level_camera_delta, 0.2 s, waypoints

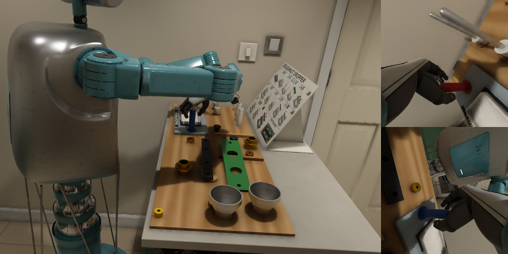R 39 435 1105, -16 88 45, -94 0 -35, 40, tips 15 19 124, 21 74 125, 4 74 126. L 29 435 1361, -46 89 0, 1 0 -100, 40, tips 15 -20 125, 21 -74 126, 4 -75 125. Base. Camera 532, 3 41 91, 100 -7 0

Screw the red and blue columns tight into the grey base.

R500498500500500500503t500498500i500501500m500501500 L500498500500500500503t500502500i500499500m500499500 B500500500
